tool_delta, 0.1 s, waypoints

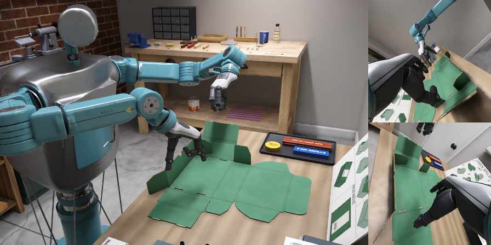R -10 458 783, 0 100 0, 92 0 39, 62, tips 15 -6 125, 15 99 125, 6 43 75. L 98 409 1011, -7 94 -35, 41 34 85, 27, tips 16 -17 106, 16 -76 108, 6 -43 74. Base. Camera 563, -2 40 92, 100 4 0

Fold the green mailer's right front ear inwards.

R500500501500500499501t500499500i500499500m500500500 L500500500501500500499t501500500i500500500m500500500 B499500500
